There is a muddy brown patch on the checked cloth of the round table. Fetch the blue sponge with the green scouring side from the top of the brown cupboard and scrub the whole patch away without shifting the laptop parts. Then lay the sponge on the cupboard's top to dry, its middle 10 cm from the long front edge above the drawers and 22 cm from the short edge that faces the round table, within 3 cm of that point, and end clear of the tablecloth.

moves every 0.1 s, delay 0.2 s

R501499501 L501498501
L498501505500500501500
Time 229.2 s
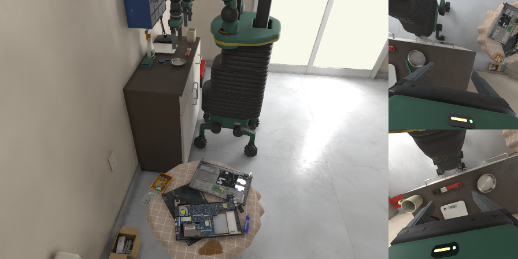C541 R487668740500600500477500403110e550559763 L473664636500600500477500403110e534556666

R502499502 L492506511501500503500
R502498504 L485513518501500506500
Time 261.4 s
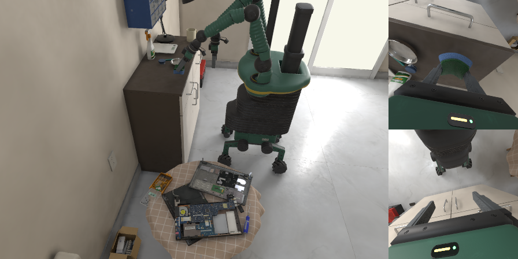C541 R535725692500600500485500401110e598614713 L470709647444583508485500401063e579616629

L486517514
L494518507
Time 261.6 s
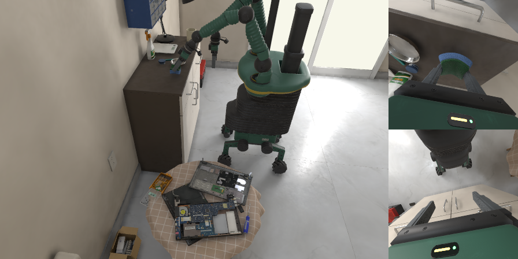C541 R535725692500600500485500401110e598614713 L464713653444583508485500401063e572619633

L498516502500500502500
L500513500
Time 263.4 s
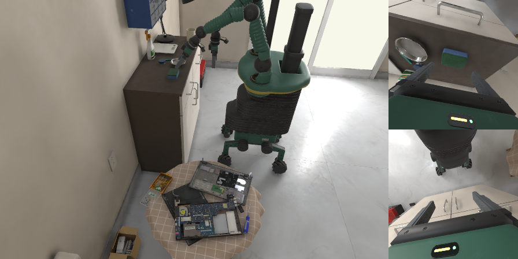C541 R535725692500600500485500401110e598614713 L472703654444582509484500401108e579616632

L509484499
L505491499
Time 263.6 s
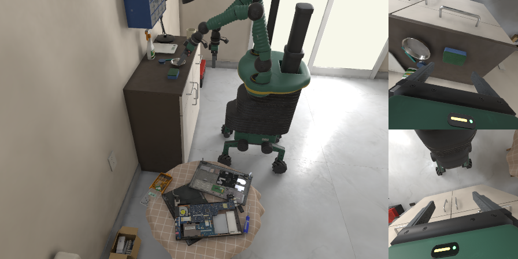C541 R536725692500600500485500401110e598614713 L476697653444582509484500401108e584614630

hold
hold
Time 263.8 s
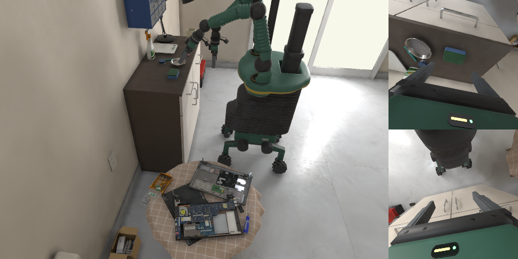C541 R535725692500600500485500401110e598614713 L477695653444582509484500401108e587613629

hold
hold
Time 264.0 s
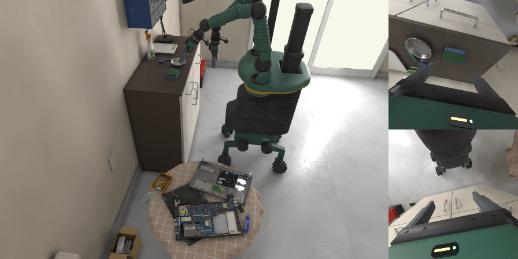C541 R535725692500600500485500401110e598614713 L477695653444582509484500401108e588613629

hold
hold
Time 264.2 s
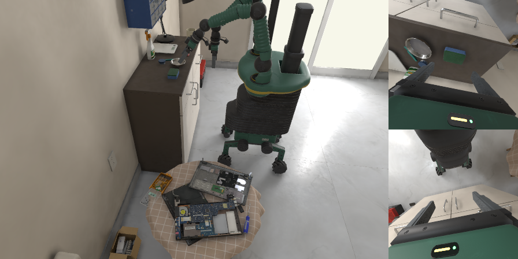C541 R535725692500600500485500401110e598614713 L477695653444582509484500401108e587613629

hold
hold
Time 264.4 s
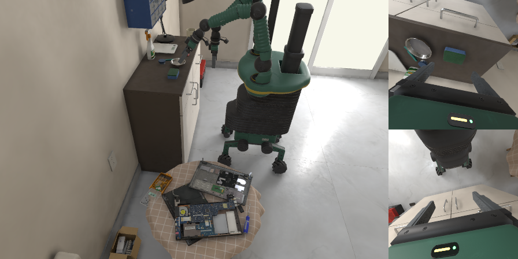C541 R535725692500600500485500401110e598614713 L477695653444582509484500401108e587613629

hold
hold
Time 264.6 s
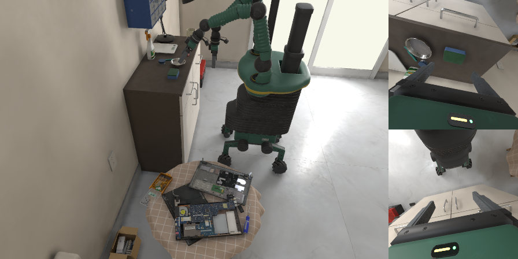C541 R535725692500600500485500401110e598614713 L477695653444582509484500401108e587613629

hold
hold
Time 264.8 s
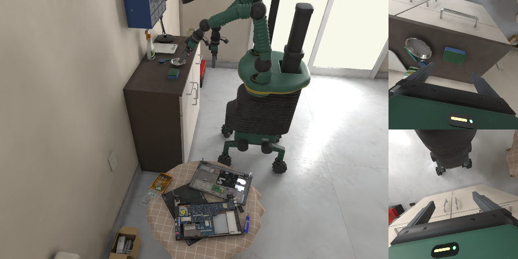C541 R535725692500600500485500401110e598614713 L477695653444582509484500401108e587613629

hold
hold
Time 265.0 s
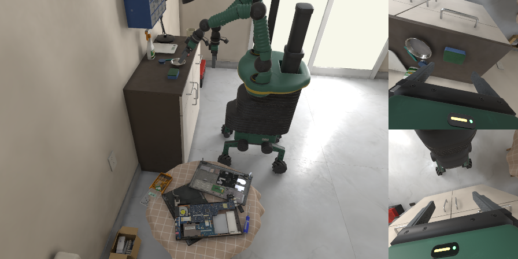C541 R535725692500600500485500401110e598614713 L477695653444582509484500401108e587613629

hold
hold
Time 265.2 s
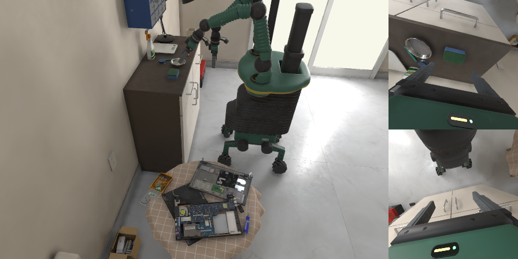C541 R535725692500600500485500401110e598614713 L477695653444582509484500401108e587613629

hold
hold
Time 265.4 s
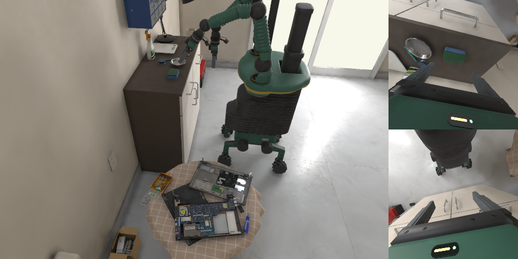C541 R535725692500600500485500401110e598614713 L477695653444582509484500401108e587613629

done
